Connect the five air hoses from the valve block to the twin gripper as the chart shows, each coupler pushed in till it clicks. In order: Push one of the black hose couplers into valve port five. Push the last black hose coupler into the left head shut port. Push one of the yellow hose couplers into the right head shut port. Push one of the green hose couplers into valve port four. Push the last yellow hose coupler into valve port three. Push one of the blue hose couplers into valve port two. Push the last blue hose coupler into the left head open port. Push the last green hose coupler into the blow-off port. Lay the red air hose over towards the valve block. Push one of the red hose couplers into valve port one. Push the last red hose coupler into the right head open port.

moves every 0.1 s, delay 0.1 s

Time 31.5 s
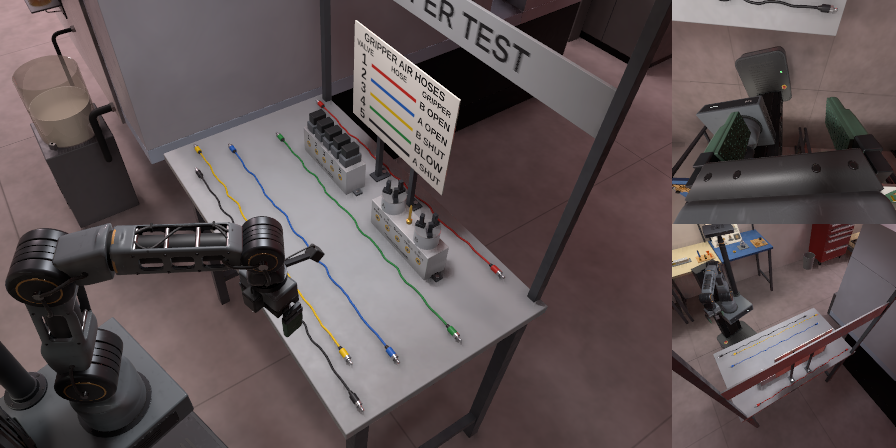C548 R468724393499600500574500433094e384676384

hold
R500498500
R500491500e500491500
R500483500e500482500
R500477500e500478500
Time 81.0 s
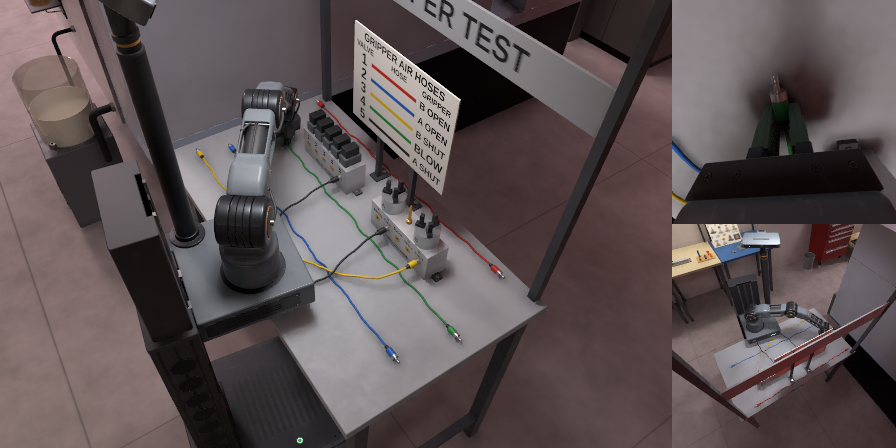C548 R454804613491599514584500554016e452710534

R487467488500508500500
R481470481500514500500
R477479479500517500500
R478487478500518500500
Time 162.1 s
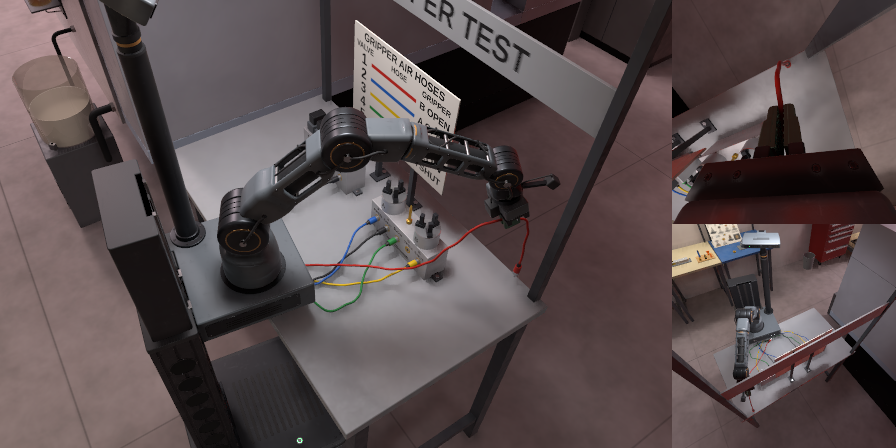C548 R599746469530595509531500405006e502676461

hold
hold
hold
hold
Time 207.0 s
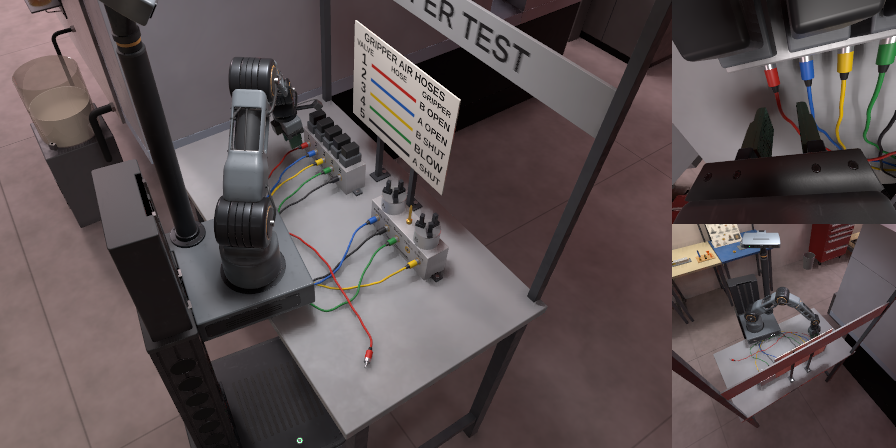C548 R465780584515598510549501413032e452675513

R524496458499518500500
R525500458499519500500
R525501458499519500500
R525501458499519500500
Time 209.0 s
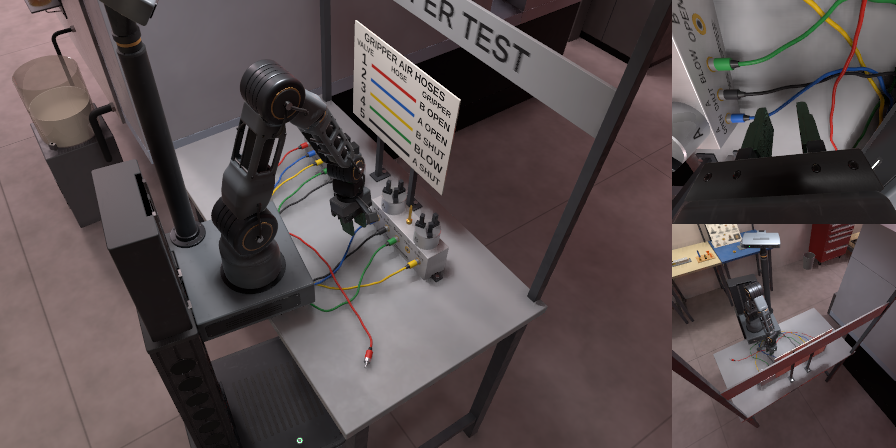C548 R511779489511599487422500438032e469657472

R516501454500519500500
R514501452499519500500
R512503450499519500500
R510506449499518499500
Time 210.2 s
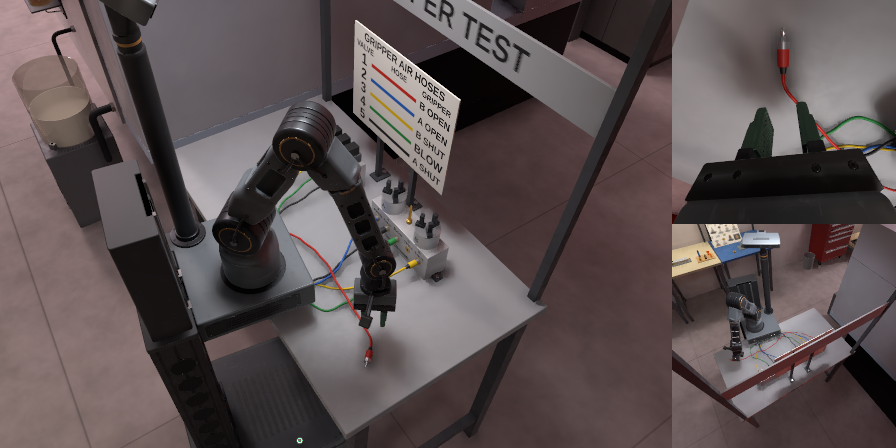C548 R518790425498599483401500511032e485664444

R498504481499505500500
hold
hold
hold
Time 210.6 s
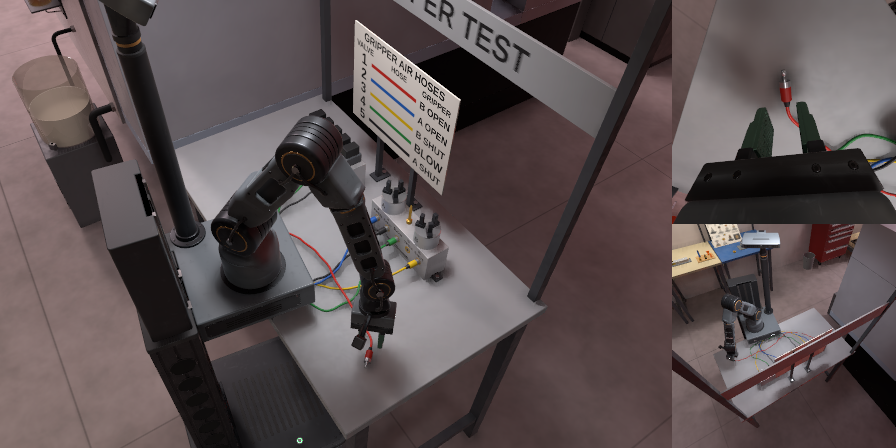C548 R517791418497598483402500518032e486665441

R500512502500503500500
R499524504500506500500
R500526504500505500500
R500522503500503500500
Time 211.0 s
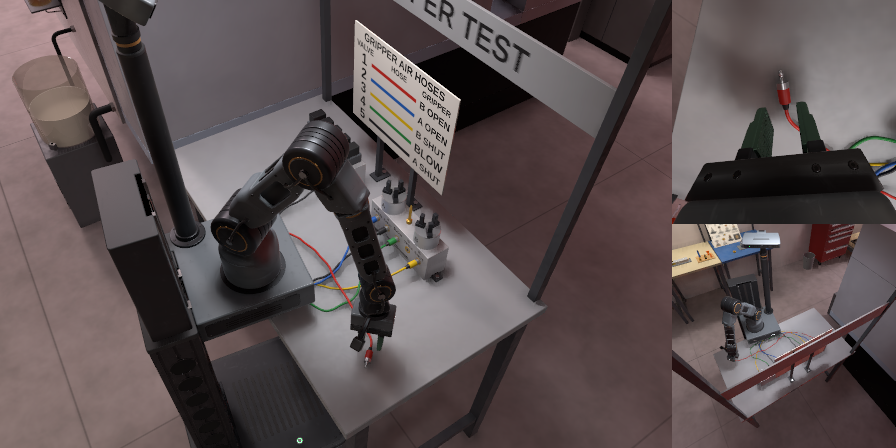C548 R517799419496598483403500523032e493670439

R499517501
R500512500
R500508500
R500505500
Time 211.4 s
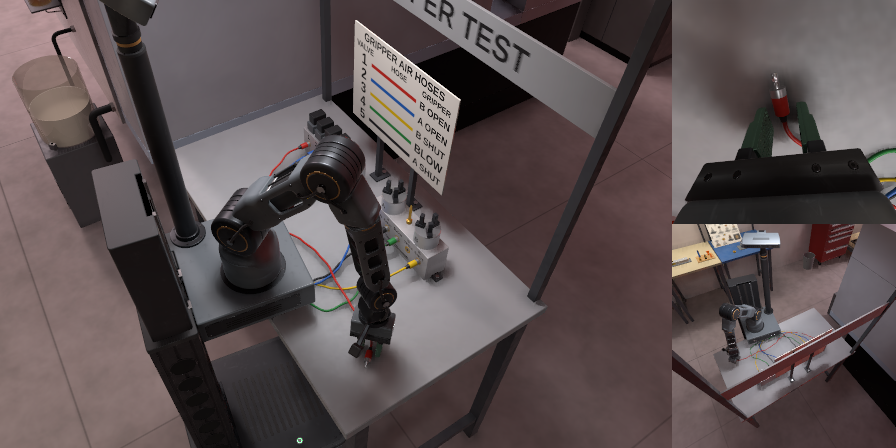C548 R517805419496598483403500525032e497675438

R500503500
R500503500500500500469
hold
hold
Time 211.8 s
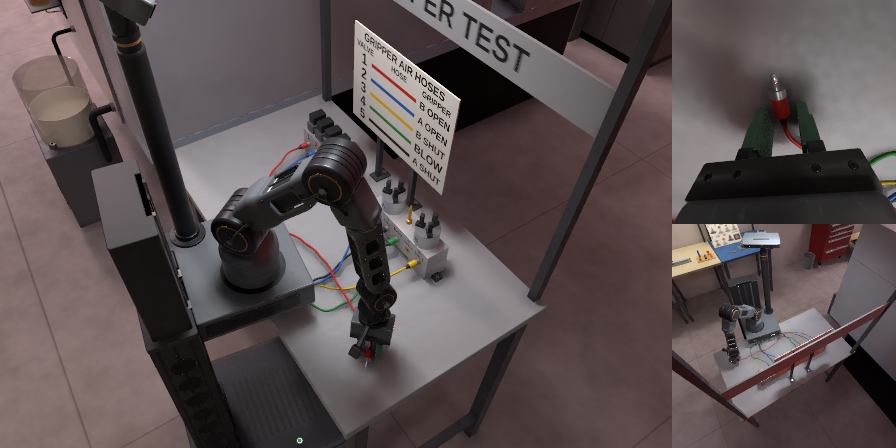C548 R517805419496598483403500525031e497675438

hold
hold
hold
hold
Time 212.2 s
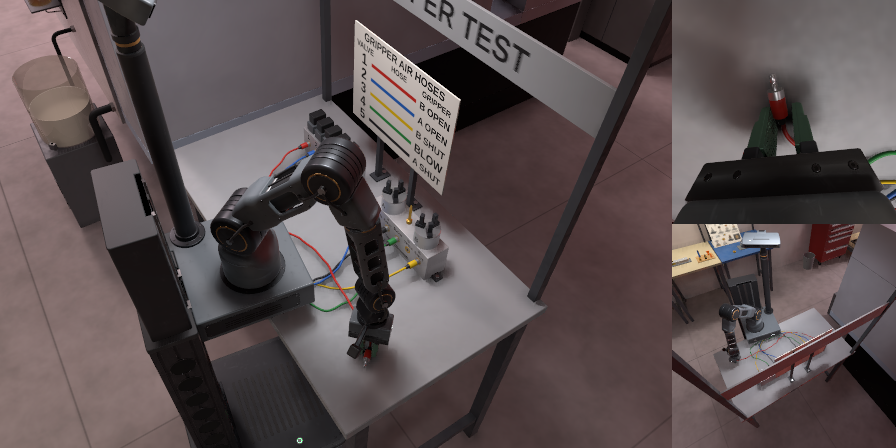C548 R515805420495598483403499524017e497675438

hold
hold
hold
R506490501
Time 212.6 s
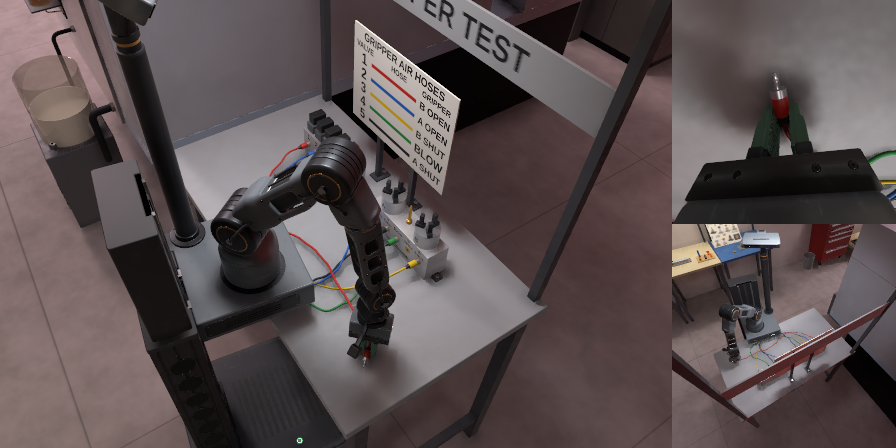C548 R516805420495598483403499524016e497674438

R508477505500498499500
R509471511500491500500
R512473515500485500500
R514480516500483500500
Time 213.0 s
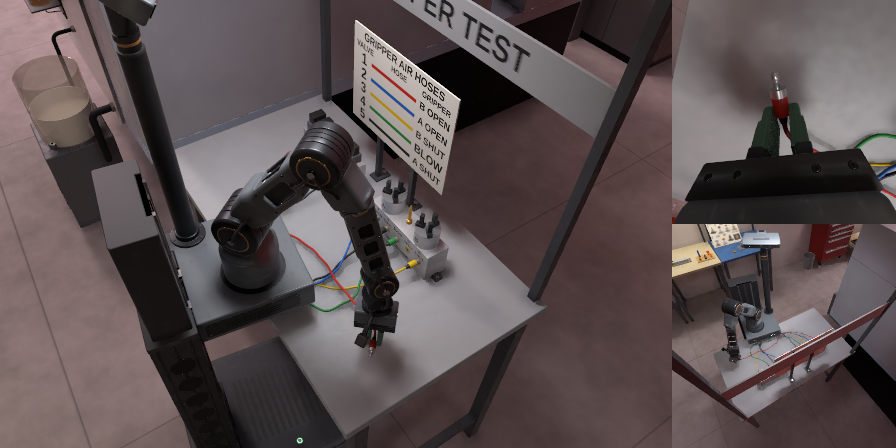C548 R521794424498598482401500512016e490667444

R513487514500482500500
R513492513500482500500
R514495513500482500500
R513496513500481500500
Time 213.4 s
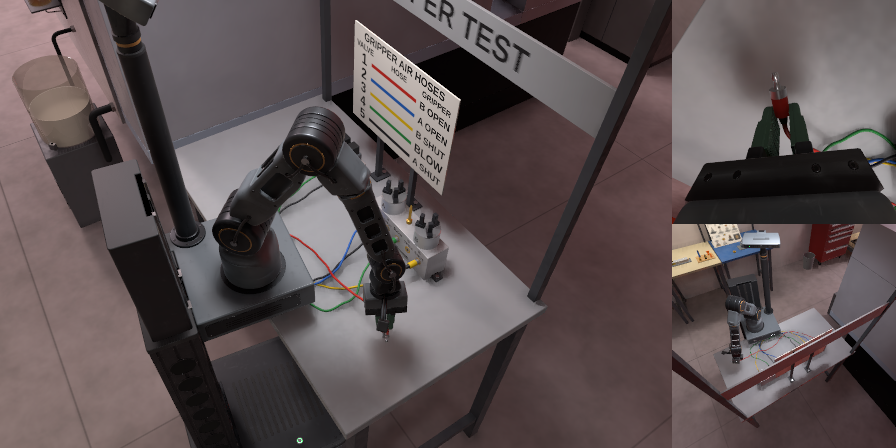C548 R526790430503598482401500485016e488665448

R512495513500481500500
R512495513500482500500
R512496513500482500500
R512496514500481500500
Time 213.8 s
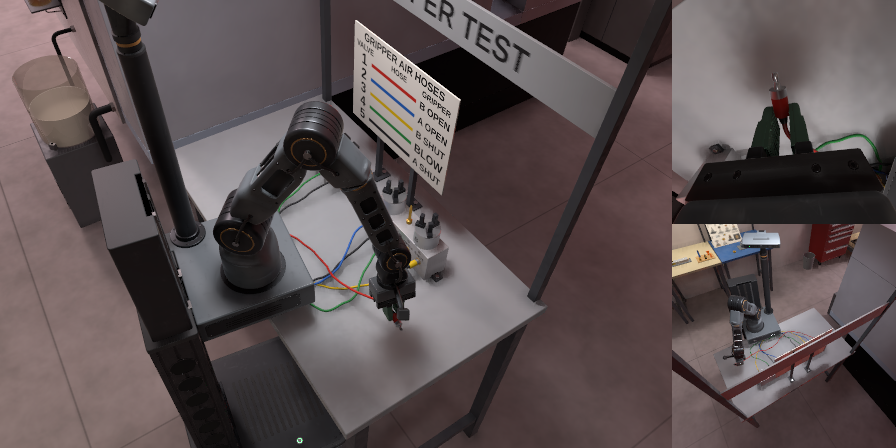C548 R532788436508598484411500454016e488665451

R510496514500482500500
R508496514500482500500
R508497514501482500500
R507497515501481500500
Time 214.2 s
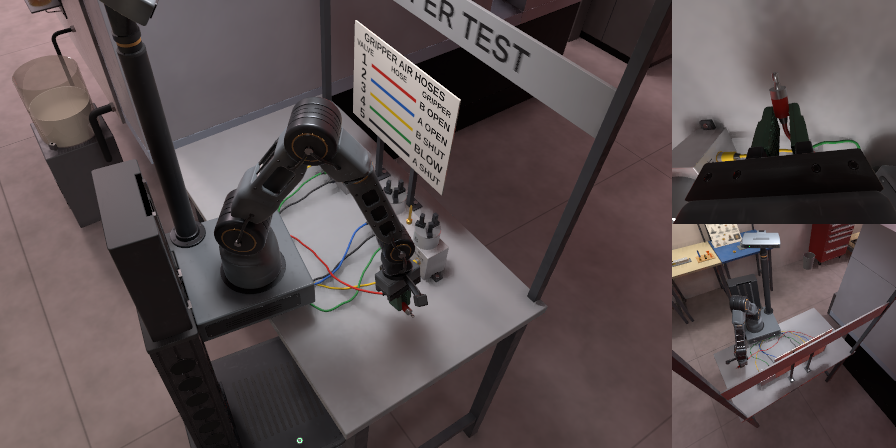C548 R536786442512598487425500434016e487664454

R505497515500481500500
R504498515500482500500
R503498515500482500500
R502498515500482500500
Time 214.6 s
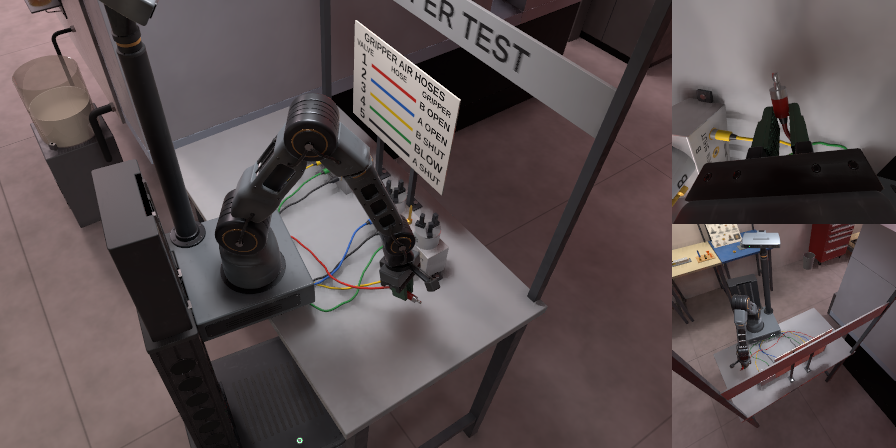C548 R538785449515598491450500413016e487663456

R501498516500482500500
R500499516500482500500
R499499516500482500500
R498499517500481500500
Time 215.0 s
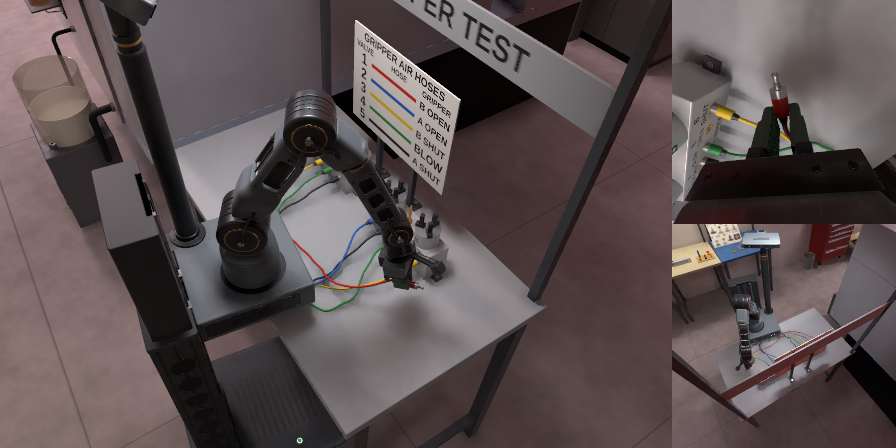C548 R538784456517598496476500403016e486663459

R496500517500481500500
R495500517500482500500
R495500517501482500500
R495500517501482500500
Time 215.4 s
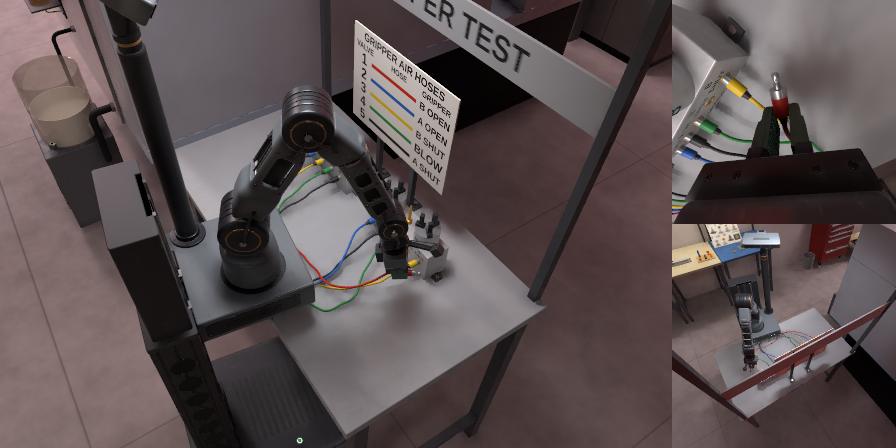C548 R536784463518598500501500400016e484662461

R494500517500482500500
R494500518500481500500
R494500518500481500500
R494501517500482500500
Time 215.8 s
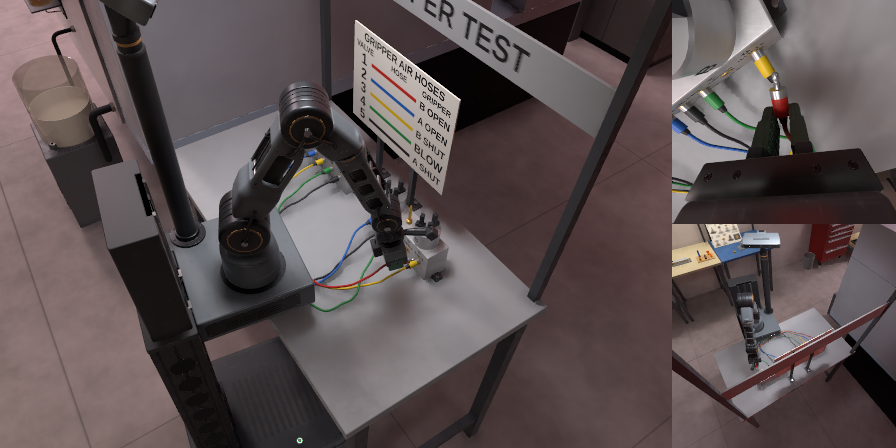C548 R533785471517598505529500404016e483662463

R495503517500482500500
R496511517500482500500
R498519516500484500500
R501523511500491500500
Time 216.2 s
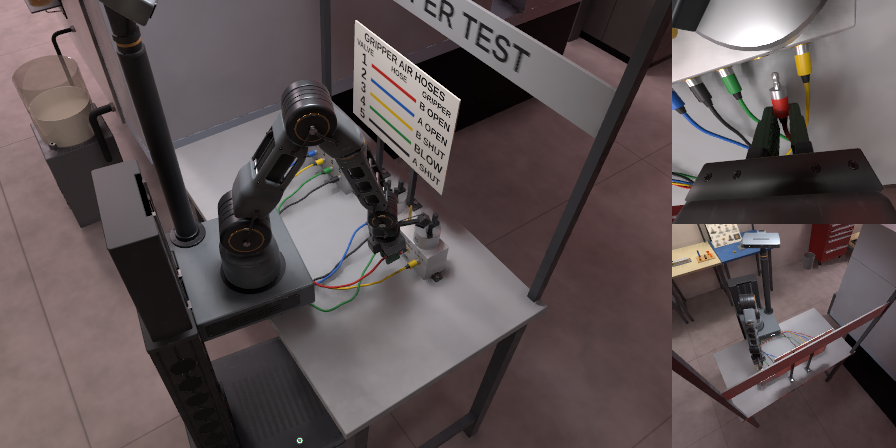C548 R532789478515598509552500415016e487664467

R503522505
R502513501
hold
hold
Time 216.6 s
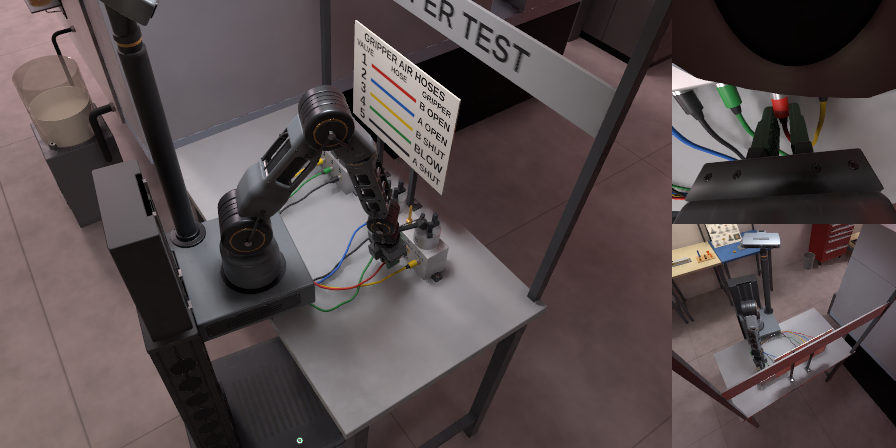C548 R532795479515598510554500416016e493668468

R500500500
hold
R502500502
R505498504500500501500
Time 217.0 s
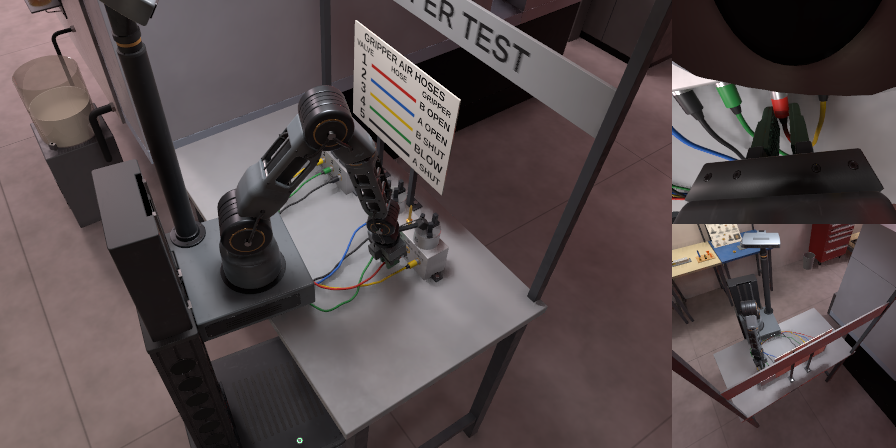C548 R533795480515598510554500416016e493668468

R507498505
R507499505
R509500506
R512500507
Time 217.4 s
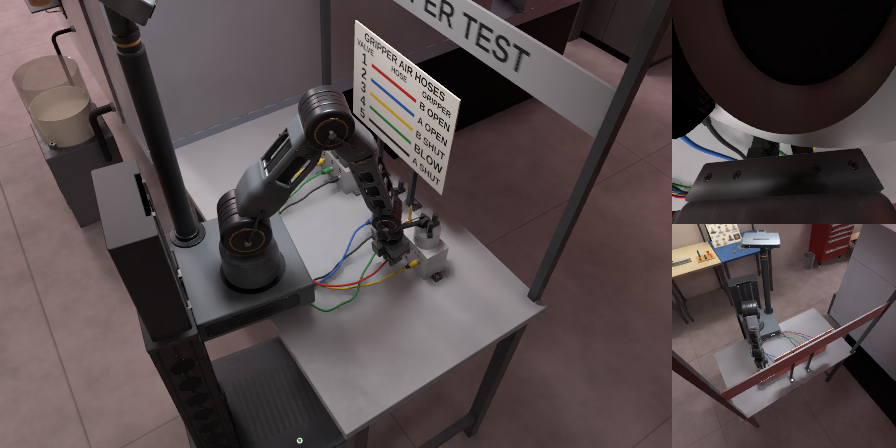C548 R535795482514599510554501416016e494669469

R513500507
R516500509
R518500510
hold
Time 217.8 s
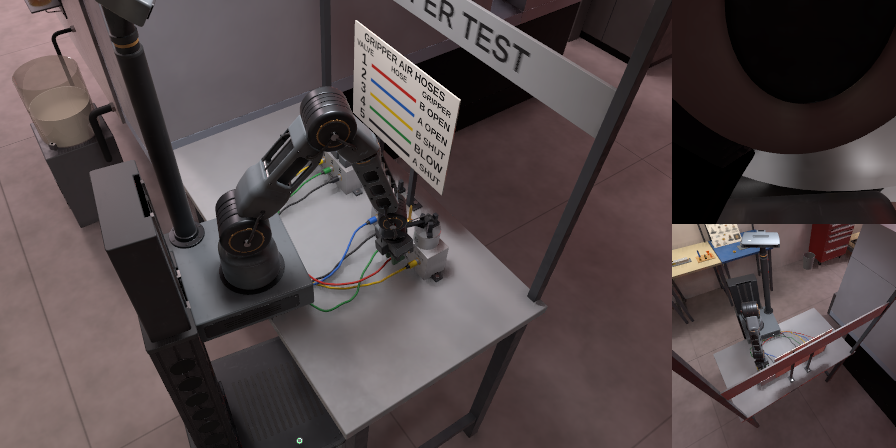C548 R537795483511599509554501416017e495670470

R514499508
hold
hold
R510498506
R509497505
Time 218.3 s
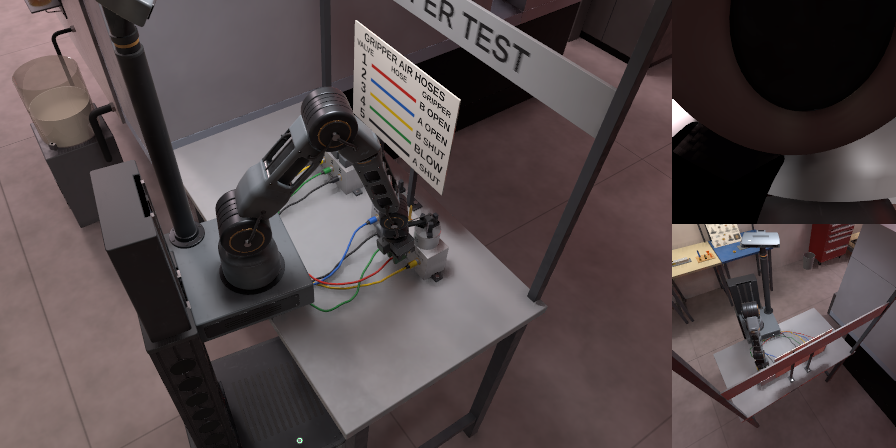C548 R537795483512599509553501416016e495670470

R510496506
R512496507
R511498506
R510500505
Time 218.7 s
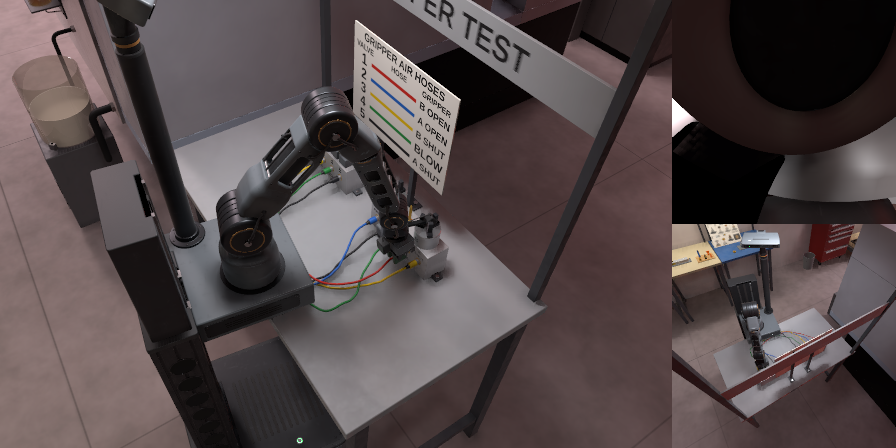C548 R537795483512599509553501415016e495670471

R511500506
R513500507
R514500508
R515499509
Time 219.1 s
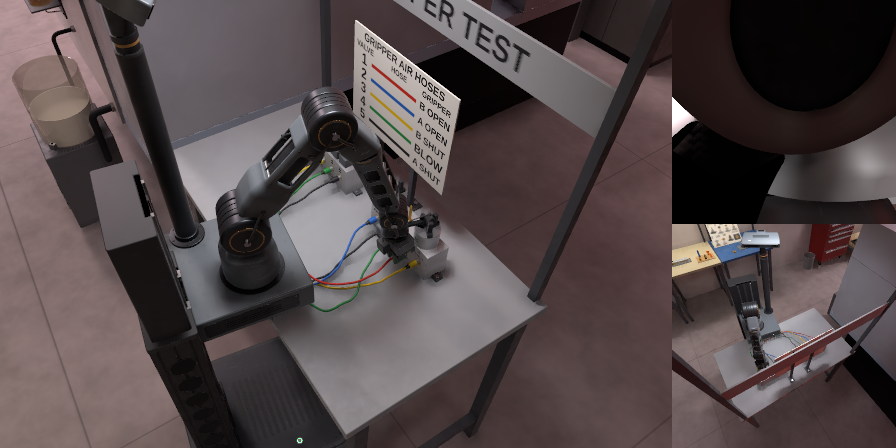C548 R537795483512599509554501416016e495670471

hold
hold
R506499504
R500500499
R498500499
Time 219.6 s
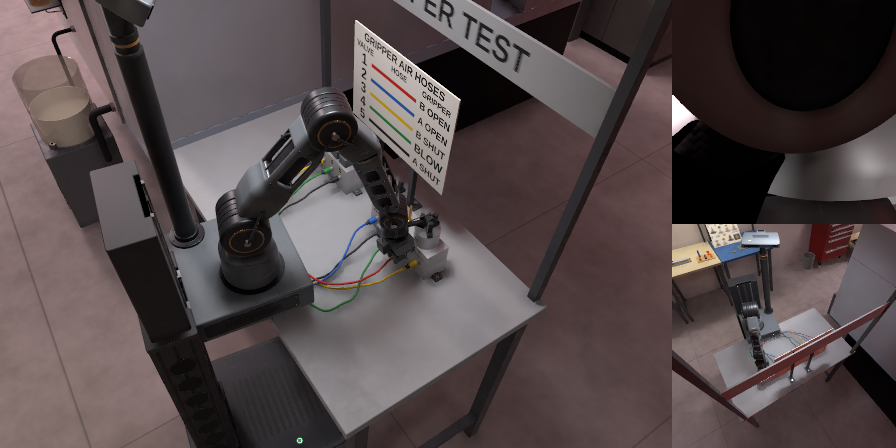C548 R537795483513599509554501416016e495670470

R498500499500499499516
hold
hold
hold
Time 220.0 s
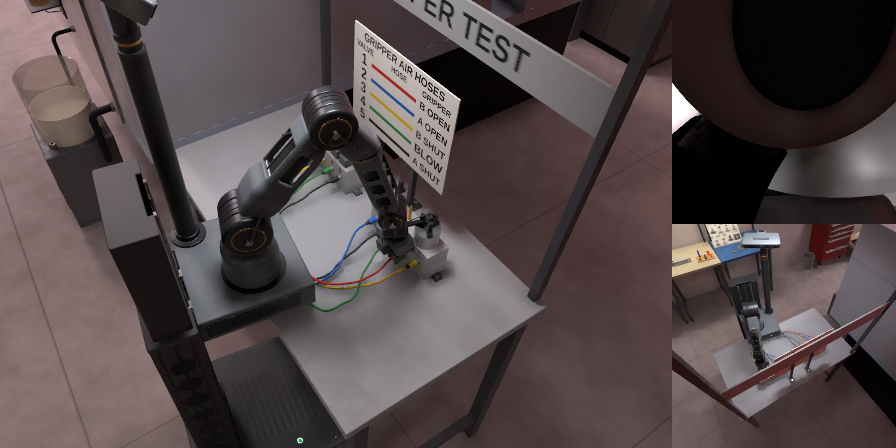C548 R537795483514599509554500416016e495670470

hold
R500500500
hold
hold
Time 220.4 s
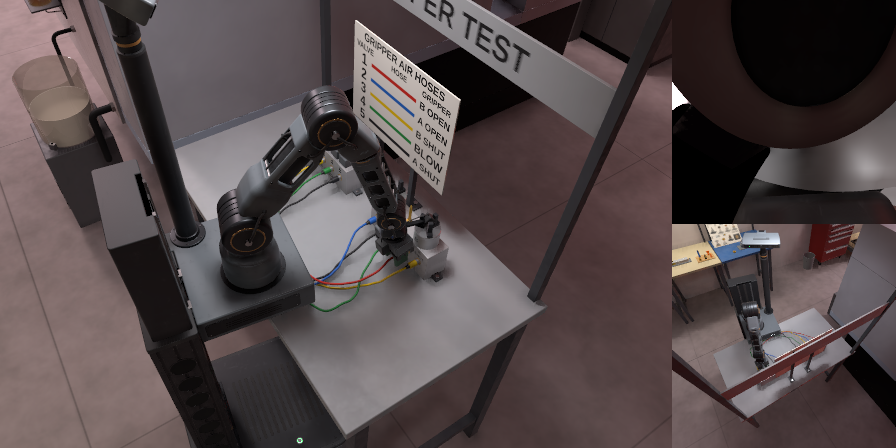C548 R537795483514599509555500416032e494670470

R500501500
R500502500500501499468
hold
R500500500
hold
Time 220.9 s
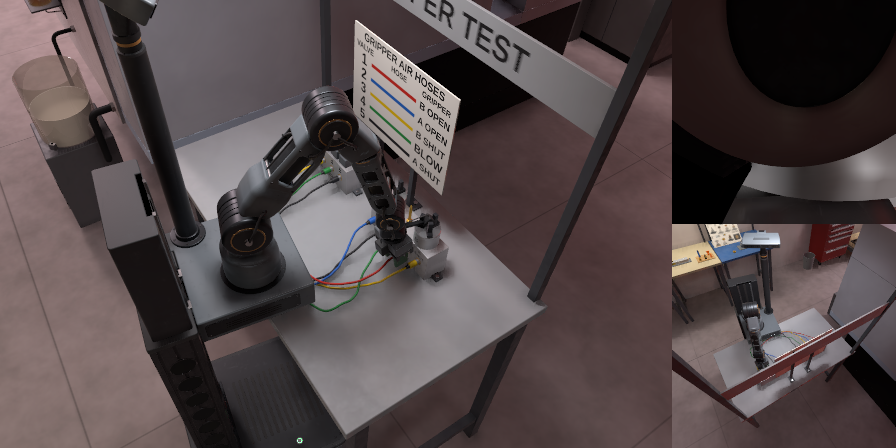C548 R537796483515598509554500416032e495670470

hold
hold
hold
hold
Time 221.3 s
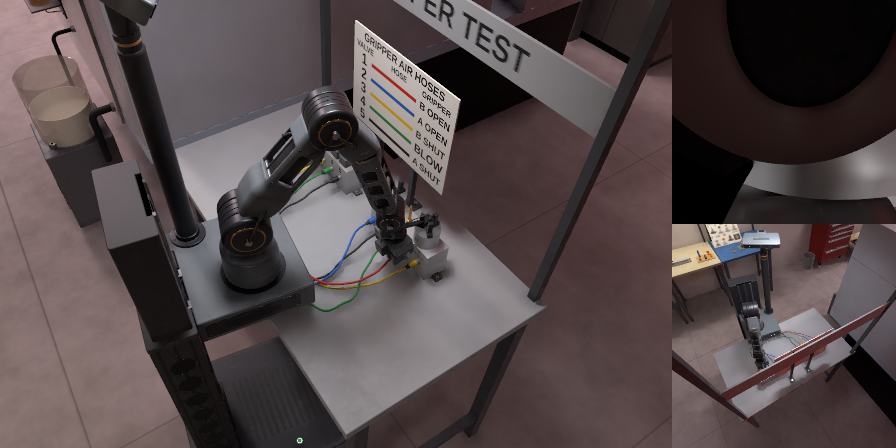C548 R537796483515598509554500416016e495670470

R501500500
R504500502
R508500505
R511500507
R512500507
R513500508
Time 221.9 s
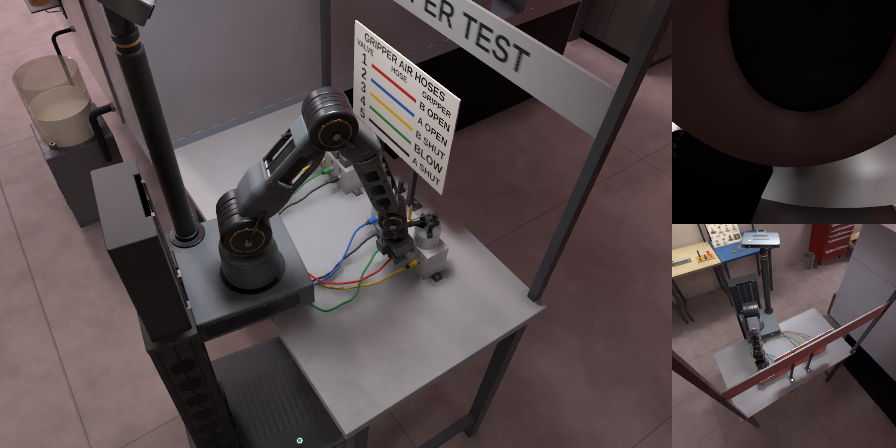C548 R537796483513599509554500416016e495671471

hold
hold
R505500503
R499500500501499498500
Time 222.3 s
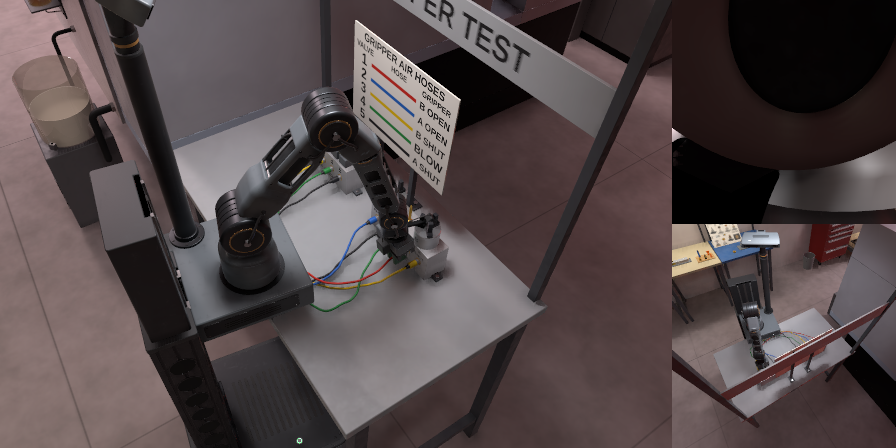C548 R537796483513599509554500416016e495670471

R497500499
R498499499501500499516
hold
R498499500
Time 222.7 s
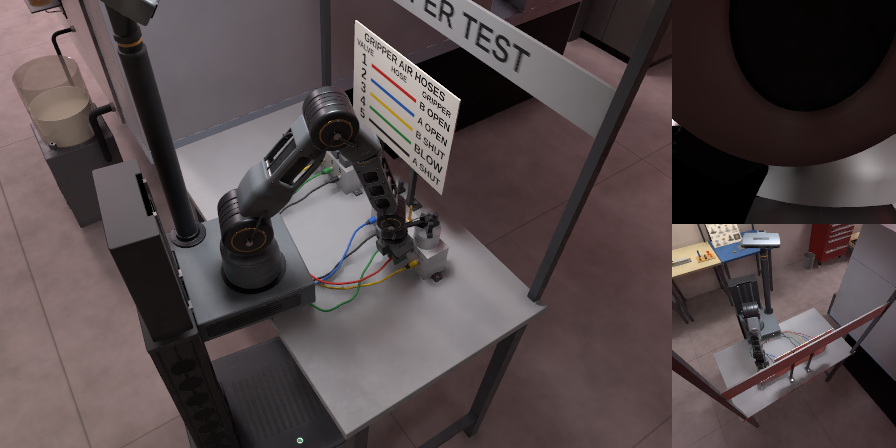C548 R537796483515598510554500416016e495670470

R498499499
hold
hold
R500500501
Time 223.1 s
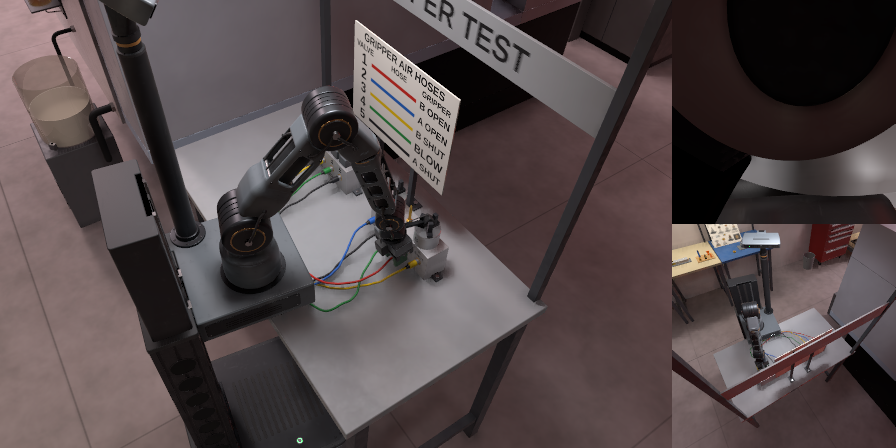C548 R537796483515598510554500416032e495670470

hold
hold
hold
R494490496
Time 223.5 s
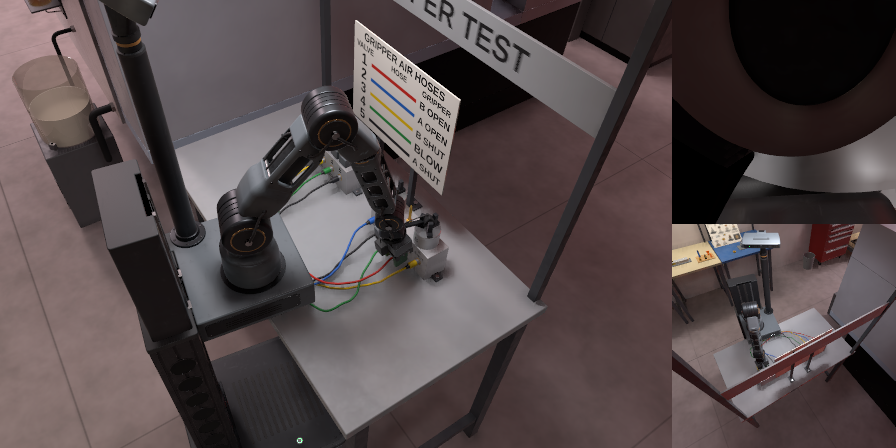C548 R537796483515598510554500416032e494670470

R487479491
R480469487
R478463485499500501540
R480460484499499501540
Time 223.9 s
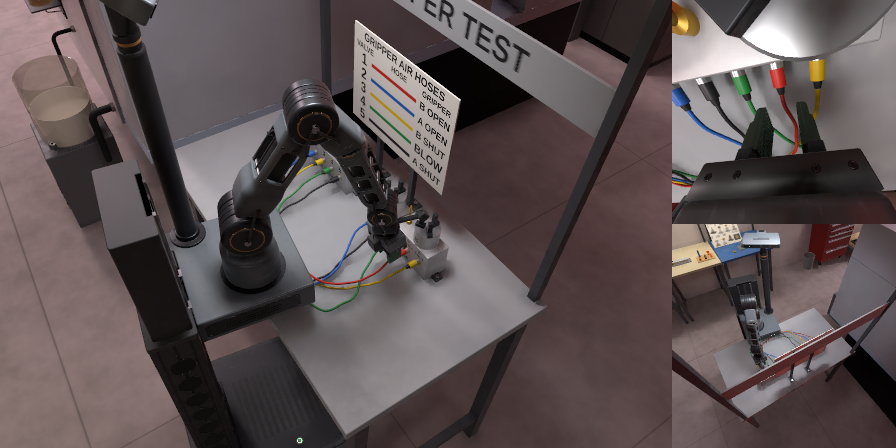C548 R528781477515598509554500416032e480660465

R485458483500500500540
R490456481500500500540
R494455481499500501540
R496455481499500501540
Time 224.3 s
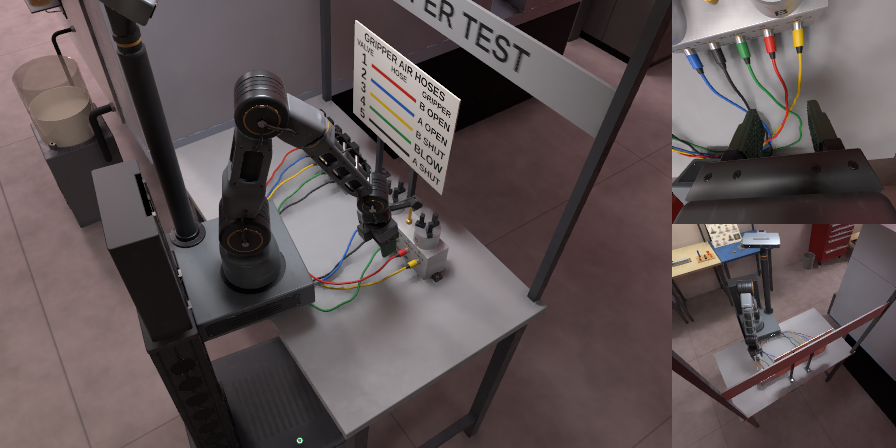C548 R524762469515598509554500416068e459654460

R498456481
R498463484
R498472488
R500484493
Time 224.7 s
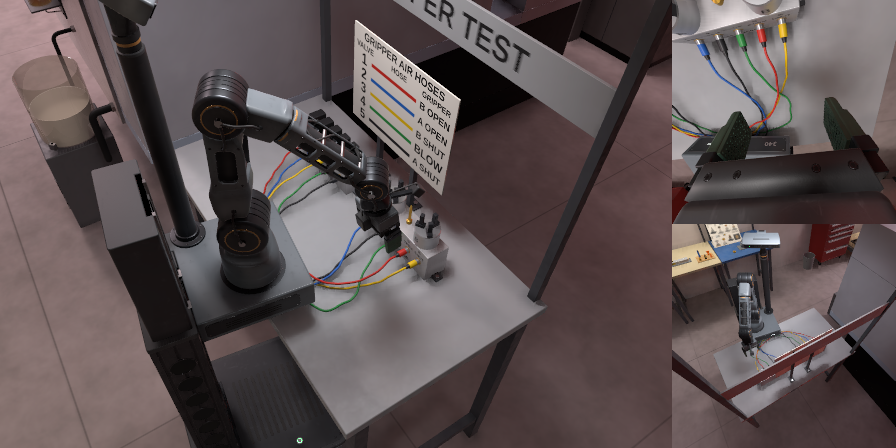C548 R523747463515598509554500416094e445653458

hold
hold
hold
hold
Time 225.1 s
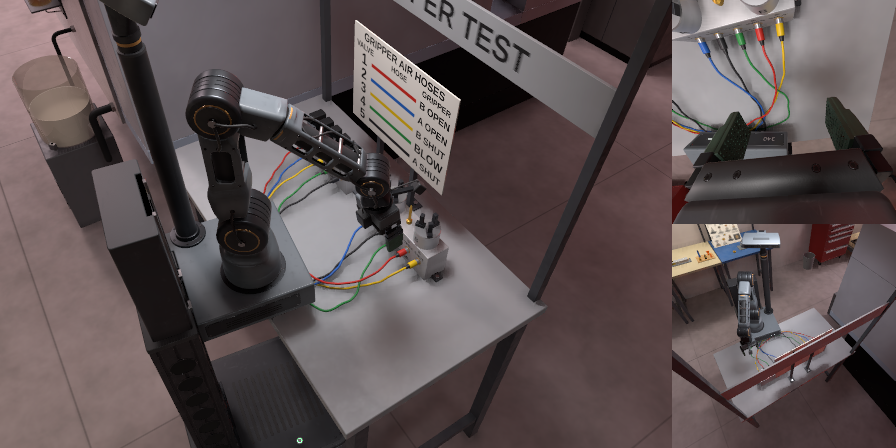C548 R523747463514599509554500416094e444653458

hold
hold
hold
hold
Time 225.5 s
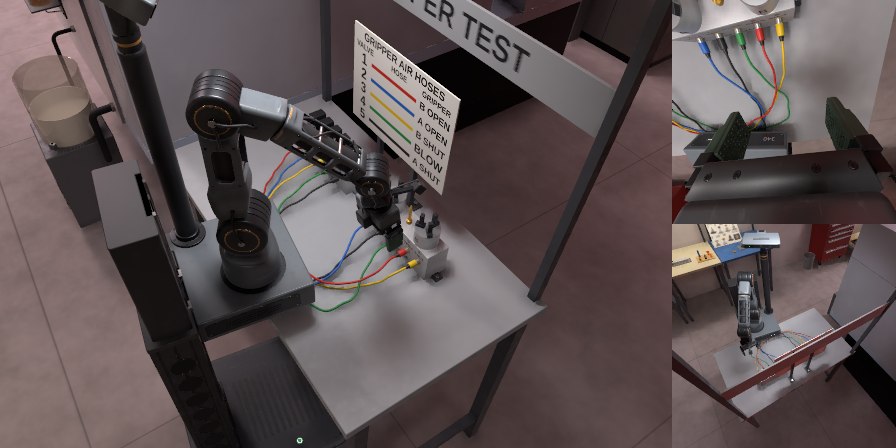C548 R523747463514599509554500416094e444653458

hold
hold
hold
hold
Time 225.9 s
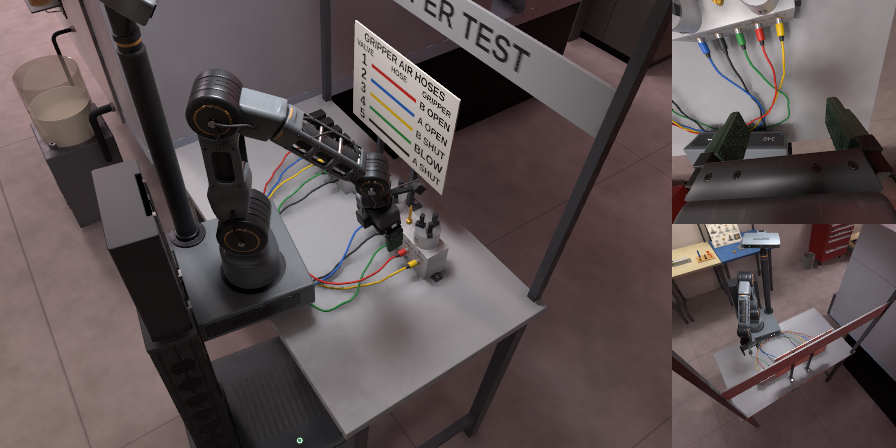C548 R523747463514599509554500416094e444653458

done
